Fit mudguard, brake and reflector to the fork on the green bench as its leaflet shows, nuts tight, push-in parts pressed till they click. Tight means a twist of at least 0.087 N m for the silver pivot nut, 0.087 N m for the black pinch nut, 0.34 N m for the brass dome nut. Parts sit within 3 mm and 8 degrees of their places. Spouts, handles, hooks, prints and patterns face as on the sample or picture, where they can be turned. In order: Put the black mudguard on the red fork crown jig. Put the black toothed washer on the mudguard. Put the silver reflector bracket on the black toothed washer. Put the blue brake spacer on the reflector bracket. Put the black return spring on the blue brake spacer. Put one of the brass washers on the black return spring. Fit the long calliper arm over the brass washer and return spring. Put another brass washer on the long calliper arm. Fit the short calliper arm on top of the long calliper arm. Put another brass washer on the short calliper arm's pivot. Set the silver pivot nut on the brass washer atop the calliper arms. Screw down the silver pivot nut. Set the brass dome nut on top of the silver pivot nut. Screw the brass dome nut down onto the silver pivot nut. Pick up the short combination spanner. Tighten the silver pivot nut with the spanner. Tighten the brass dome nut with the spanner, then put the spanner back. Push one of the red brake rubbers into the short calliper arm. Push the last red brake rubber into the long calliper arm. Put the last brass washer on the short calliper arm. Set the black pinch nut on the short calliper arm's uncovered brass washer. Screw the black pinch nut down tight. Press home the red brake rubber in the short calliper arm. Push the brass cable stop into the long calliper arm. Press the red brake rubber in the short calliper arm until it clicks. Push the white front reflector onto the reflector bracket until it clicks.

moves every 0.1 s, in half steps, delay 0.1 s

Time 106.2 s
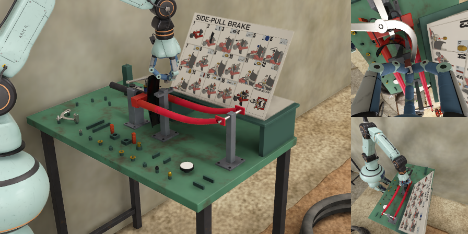C525 R488653646504600504600496500004t500490632i512507632m494503632e413557611

R500510500m514492488
R500510500
R500512500
R500512500
R500510500
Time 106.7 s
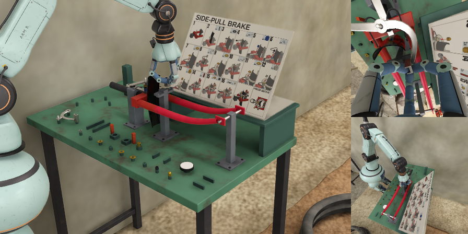C525 R488656646504600504600496500004t500490632i512507632m494503632e414558611

R500510500
R500512500
hold
hold
hold
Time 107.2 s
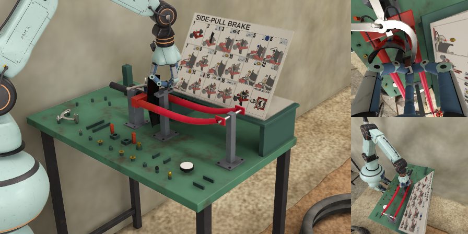C525 R488659646504600504600496500004t500490632i512507632m494503632e414559611

Rt500510493i485491488m512494491
Rt500504498i494496496m505497497
Rt500499500i501500500m499500500
Rt500497500i503501500m497501500
Rt500495500i504503500m495502500
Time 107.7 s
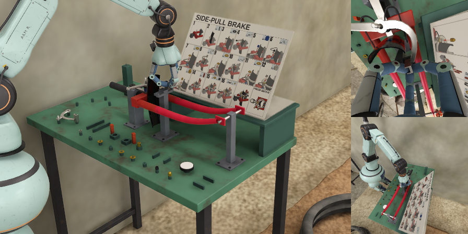C525 R488659646504600504600496500004t500489632i511507632m495504632e414559611

Rt500493500i505503500m491505500
Rt500494500m493504500
Rt500498500i500499500
Ri498499500
R500486500500498500500i498499500
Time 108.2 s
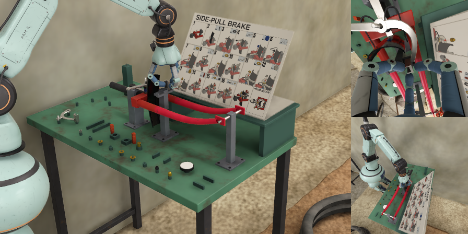C525 R488659646504600504600496500020t500481632i517510633m486508632e414559611

R498470499500496500500
R480460491498488499500
R457458482497478501500
R432466475497474501500
R415478471497474501500
